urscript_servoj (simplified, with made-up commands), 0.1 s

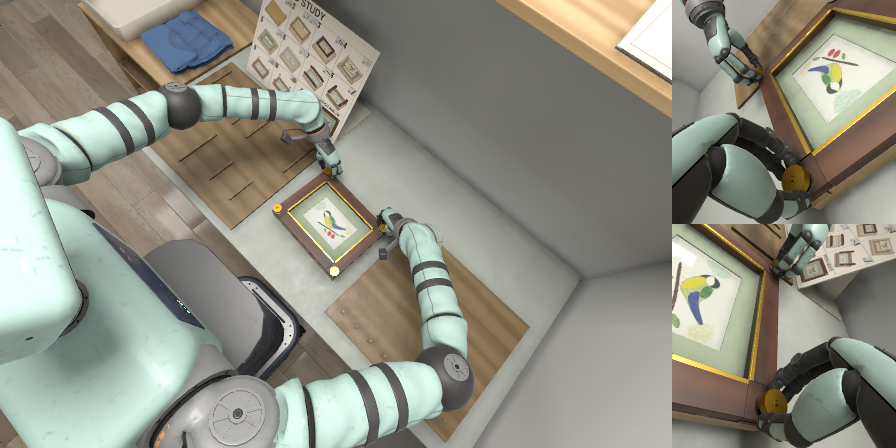R joints 64 53 -81 80 108 -36 -19, 541 -173 53, 0 1 -100, 54 84 1, 17, tips 13 24 104, 21 53 106, 6 54 105. L joints 67 27 -68 50 127 -65 -50, 562 63 54, 0 0 -100, -5 100 0, 20, tips 12 -23 105, 20 -56 105, 4 -54 105. Torso joints 300. Base. Camera 183 -228 871, 31 18 -93, 68 -73 8
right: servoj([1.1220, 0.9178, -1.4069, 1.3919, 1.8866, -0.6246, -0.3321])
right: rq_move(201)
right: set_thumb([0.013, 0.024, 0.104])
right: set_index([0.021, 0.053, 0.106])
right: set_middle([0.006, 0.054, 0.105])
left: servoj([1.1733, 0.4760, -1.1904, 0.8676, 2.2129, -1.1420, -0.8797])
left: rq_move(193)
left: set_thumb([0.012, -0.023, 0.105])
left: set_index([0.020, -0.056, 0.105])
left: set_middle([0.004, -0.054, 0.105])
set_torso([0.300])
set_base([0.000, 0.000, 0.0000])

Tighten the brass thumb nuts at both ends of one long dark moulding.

right: servoj([1.1226, 0.9185, -1.4076, 1.3935, 1.8854, -0.6249, -0.3307])
right: rq_move(248)
right: set_thumb([0.014, 0.038, 0.100])
right: set_index([0.019, 0.046, 0.104])
right: set_middle([0.005, 0.048, 0.103])
left: servoj([1.1714, 0.5771, -1.2893, 1.0842, 2.0054, -0.8679, -0.5362])
left: rq_move(181)
left: set_thumb([0.013, -0.021, 0.105])
left: set_index([0.020, -0.059, 0.105])
left: set_middle([0.004, -0.057, 0.105])
set_base([0.000, 0.000, -0.0001])
